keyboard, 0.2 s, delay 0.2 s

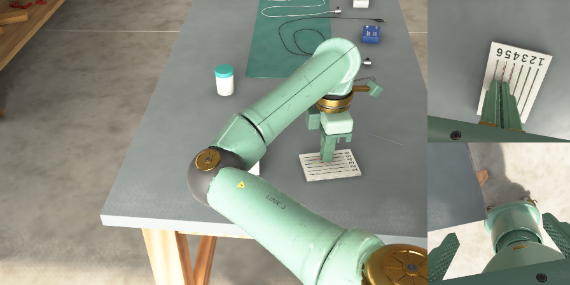R 425 505 533, 0 100 0, 99 0 -15, 110. L 176 639 713, -1 100 0, 9 0 -100, 1. Camera 657, -5 64 77, 100 7 0

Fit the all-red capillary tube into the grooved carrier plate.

L> r2 z8
